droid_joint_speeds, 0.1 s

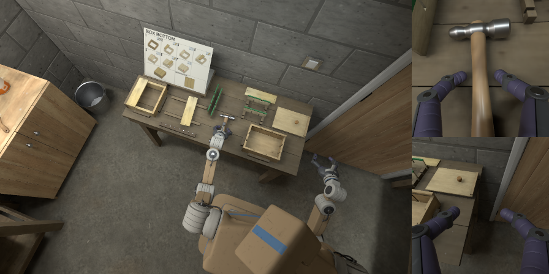R joints 10 -7 -6 120 12 -75 74, 514 -213 206, 81 12 -57, 14 -99 0, 59, tips 0 -38 146, 0 38 147. L joints 18 2 8 76 -6 -52 89, 563 333 15, 67 2 -74, 3 -100 0, 40, tips 0 29 146, 0 -28 147. Torso joints 577. Base. Camera 52 248 1385, 29 12 -95, 34 -94 -1

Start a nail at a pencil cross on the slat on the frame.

[0.00, 0.00, 0.00, 0.00, 0.00, 0.00, 0.00, 0.53, 0.000, 0.000, 0.000, 0.000, 0.000, 0.000, 0.03, -0.01, 0.08, 0.04, -0.12, -0.12, 0.01, 0.76, 0.000, -0.025, 0.000, 0.000, 0.029, 0.000, 0.000, 0.000, 0.000, 0.00]
